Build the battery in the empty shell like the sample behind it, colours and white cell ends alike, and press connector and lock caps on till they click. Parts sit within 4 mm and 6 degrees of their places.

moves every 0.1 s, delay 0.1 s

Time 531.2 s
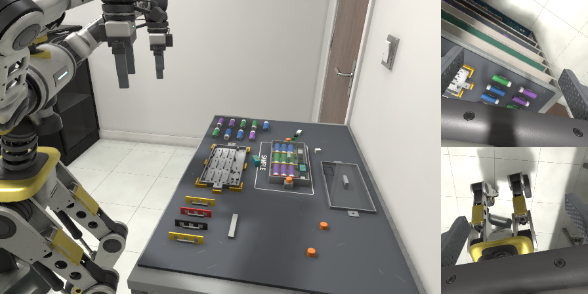C527 R447553434500600500512500401110e426512366 L452570516500600500488500599110e411527574

hold
B505500497
B518500489
B533499479
B545499472
R502501499 B550499470
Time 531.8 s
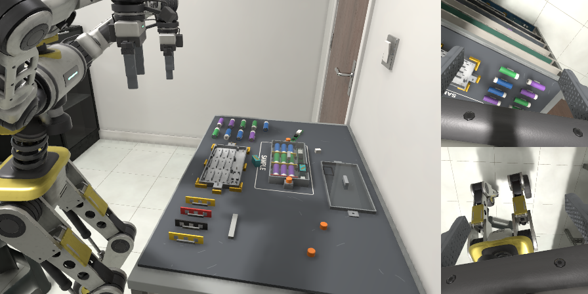C527 R458553431500600500506500400110e433512364 L467570512500600500494500600110e430527572

B547499471
B538499477
B523499486
hold
hold
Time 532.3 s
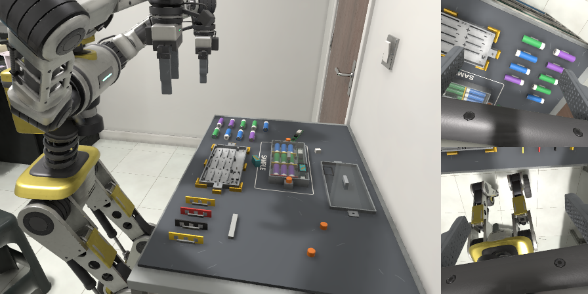C527 R473553425500600500499500400110e443512361 L488570506500600500501500600110e455527569

R498499501
hold
hold
hold
hold
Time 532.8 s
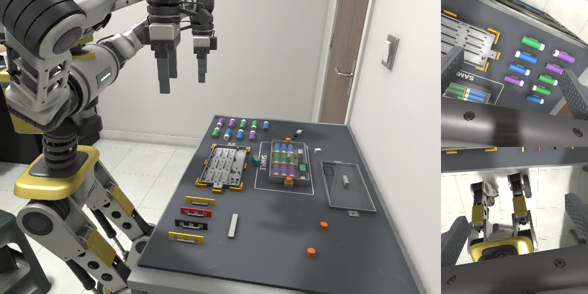C527 R472553426500600500499500400110e442512361 L487570506500600500501500600110e454527569

hold
R501506497500501500460
R502513492500501500460
R505525485500502500460
R508536479500503500460
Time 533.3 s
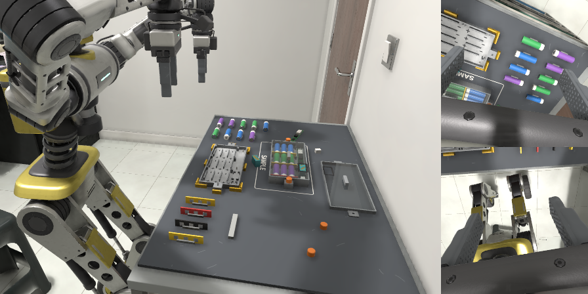C527 R473559422500600500497500400068e442515358 L487570506500600500501500600110e454527569

R509546474500504500462e495525478
R510552471500505500500e493528477
R510553470500505500500e493530478
R510553469500505500500e492531480
R510553469500505500500e491530482
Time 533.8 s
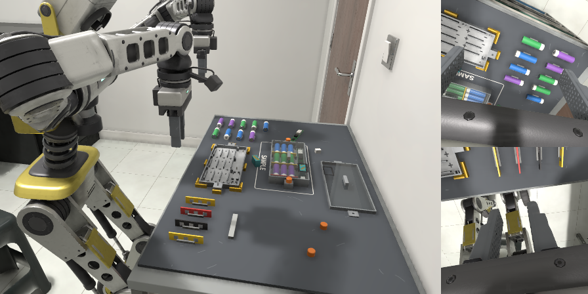C527 R479587406500600500488500401030e439531346 L487570506500600500501500600110e454527569

R510553471500504500500e491528485
R508549475499504499500
R506543480499503499500
R504530489500502500500e499518495
R502518495
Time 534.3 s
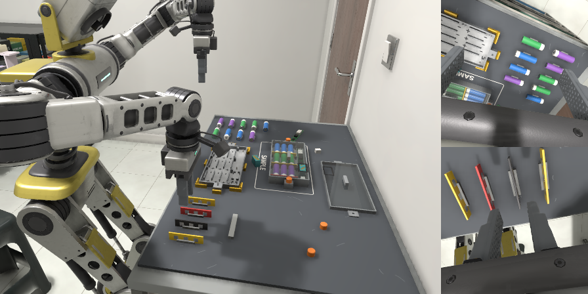C527 R482611394500600500482500402030e436544340 L487570506500600500501500600110e454527569

R501509498
hold
hold
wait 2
R502505501
R504511501
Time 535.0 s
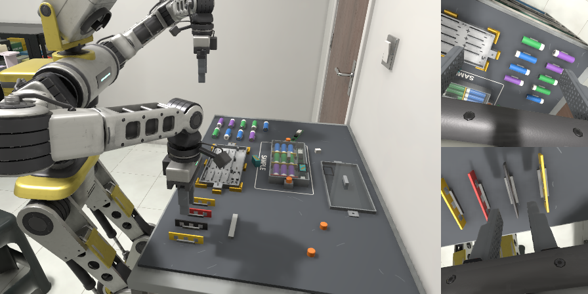C527 R483614394500600500482500402030e437546340 L487570506500600500501500600110e454527569

R504518500
R504522500
R503520500500500499500
R501514500
R500507500
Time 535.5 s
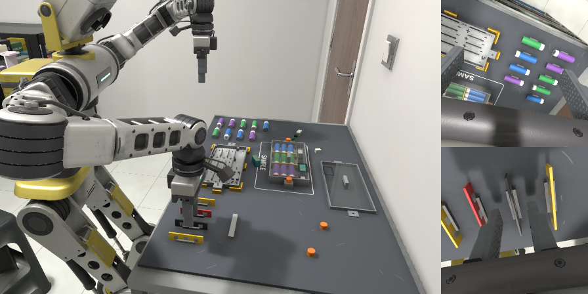C527 R485624394500600500482500402030e440548341 L487570506500600500501500600110e454527569

hold
hold
R500500500500500500470 L501500502500495500500
L502499505500489500500
L503498509500480500500
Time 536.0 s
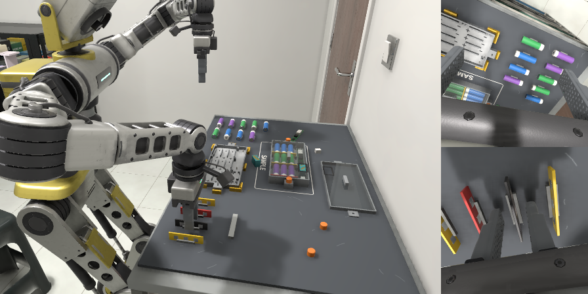C527 R485625394500600500482500402002e440548341 L487570507500600500495500600110e453527569

L505498512500470500500
L506498516500461500500e491497506
R500498500 L507498519500456500500e489496507
R500493500 L508497519500454500500e489497506
R500485502 L508497519500454500500e491498505
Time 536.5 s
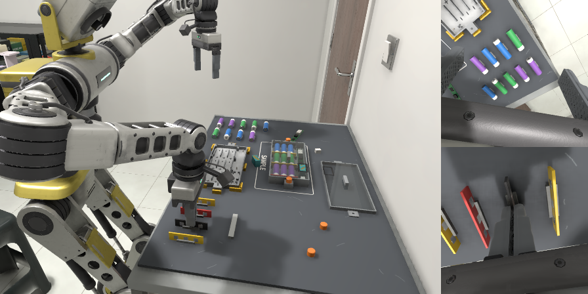C527 R485624394500600500482500402002e440548341 L491568515500600500434500575110e448526573

R501476508 L506497517500459500500e492499505
R504471516500500501500 L505498514500465500500e494499504
R508478532500500502500 L504499510500475500500
R511487548500500502500 L503499506501486500500
R513493558500500503500 L502500503501494500500
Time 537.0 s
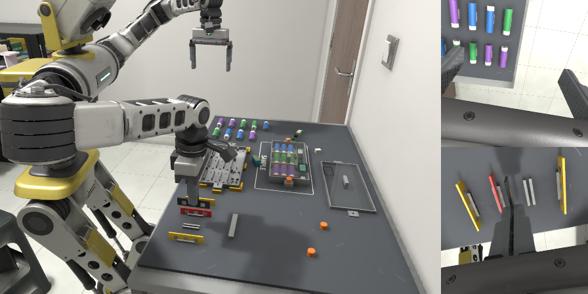C527 R487613405499600500482500402002e450541349 L493567522500600500402500521110e446526575

R514494562501500503500
R514495563501500502500
R514496563501500502500e536494553
R514497563501500502500e531497555
R515498563501500502500e526502557
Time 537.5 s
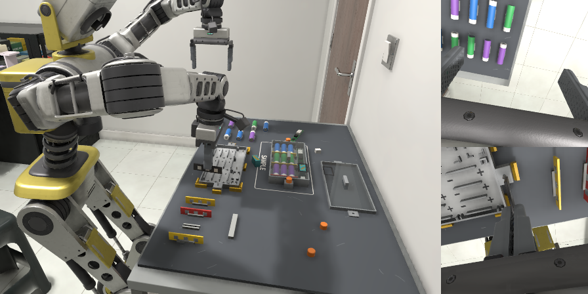C527 R495609439494600500482499402002e472537378 L494567523500600500402500518110e446525574

R514501563502500502500e521506558
R514502563502499502500
R515503563501499502500
R515504561500500502500
R514507555501500502500
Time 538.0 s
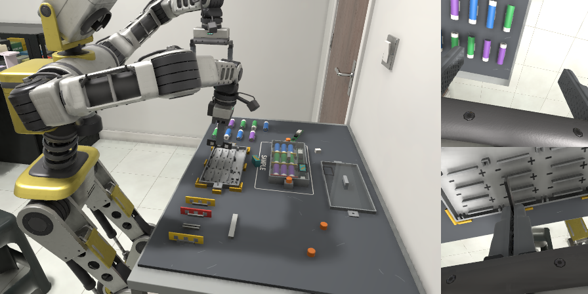C527 R502610474488599501483499402002e480543412 L494567523500600500402500518110e446526574

R512511546501500501500
R508513529
R505513513500500500500
R503508503
R502503500
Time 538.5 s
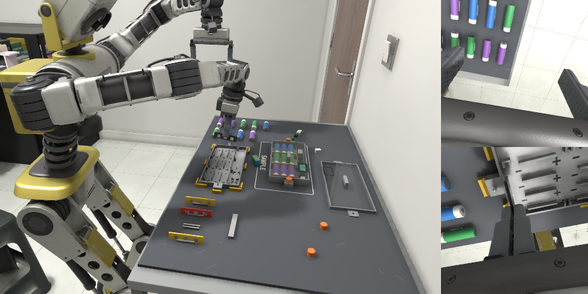C527 R506616492486599502482499402002e479551429 L494567523500600500402500518110e446526574

hold
hold
R501505498501500499500
R501510497
R502511497
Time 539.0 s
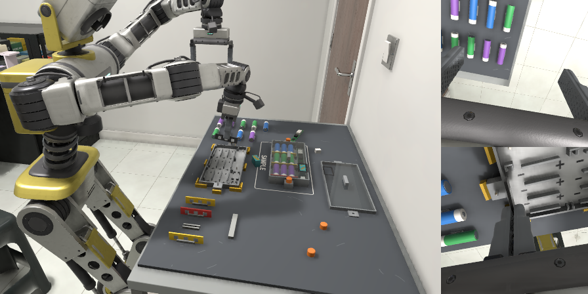C527 R507618491487599503482500402002e479552427 L494567523500600500402500518110e446526574

R503509498
R503506499500501499500
R502504499500500498500
R501504499499500495500
R501504500499500491500
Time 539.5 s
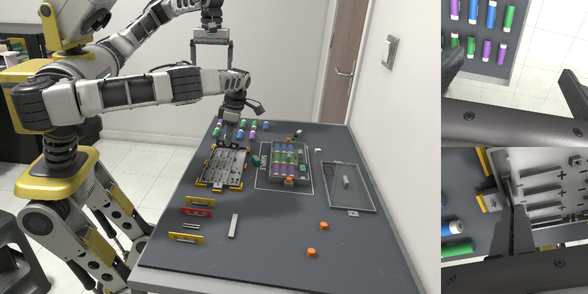C527 R508622491489599503482501402002e479553427 L494567523500600500402500518110e446526574

R500505500499500491500
R499505500499500494500e499491500
R499503500499500497500e499494501
hold
hold
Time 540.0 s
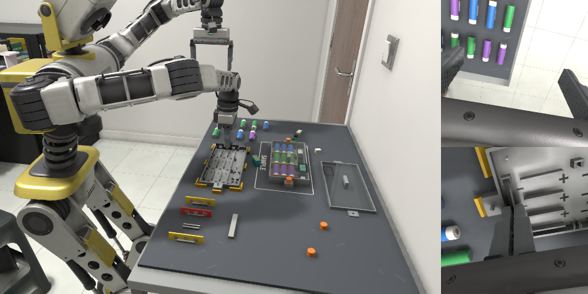C527 R508624491501600501482501402002e479550426 L494567523500600500402500518110e446526575

hold
R500500500500500500513
hold
hold
hold
R500497500
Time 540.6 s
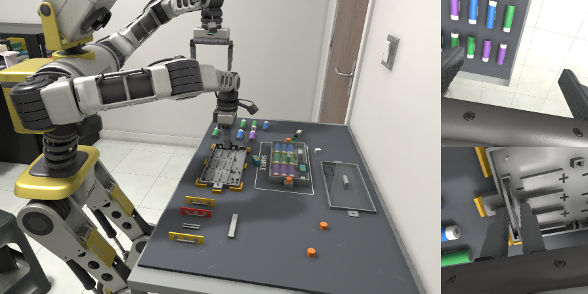C527 R507624491501600501482501402015e479550426 L494567523500600500402500518110e446526575

R500491500
R499482498
R498473493
R495474481
R491481465
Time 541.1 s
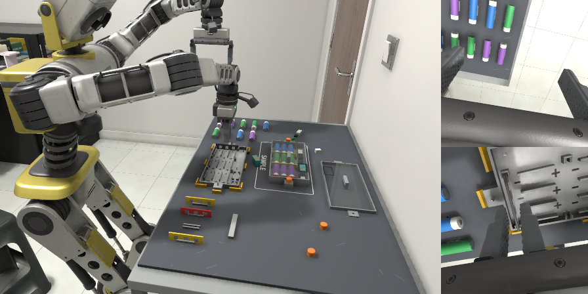C527 R507615488501600501482501402015e479543421 L494567523500600500402500518110e446526575

R487488453500500500515
R485492446
R484494443e491484444
R484495442499500501500
R484497442
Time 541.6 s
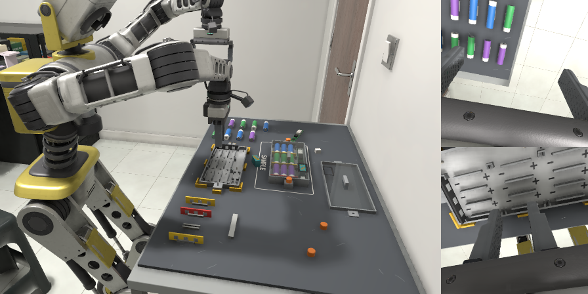C527 R499609461501600501482501402030e476534391 L494567523500600500402500518110e446526575

R484499441
R484500441
R484502441e470501449
R485505446e469504455
R487509454e472508463
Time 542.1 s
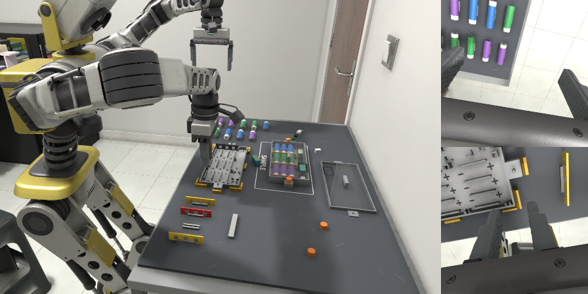C527 R490608429501600501482501402030e461535362 L494567523500600500402500518110e446526574

R491512466
R495513481
R498510493
hold
R500501500
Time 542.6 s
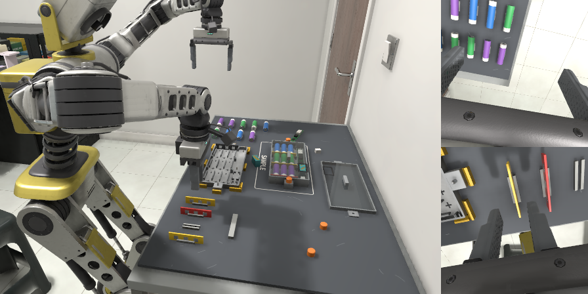C527 R487614417501600501483501402030e456539354 L494567523500600500402500518110e446526574

hold
hold
R501505499
R503511499
R504518499500501501500
R504522499
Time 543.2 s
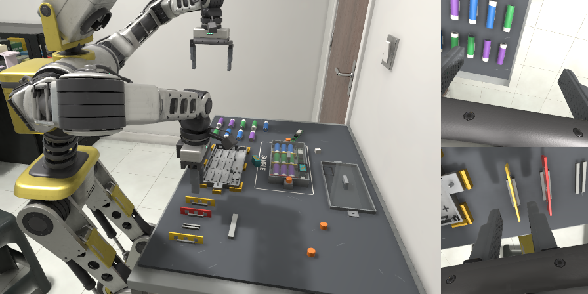C527 R488617416500600500482500402030e457541355 L494567523500600500402500518110e446526574

R503520499499500500500
R501514499
R500507500
hold
hold
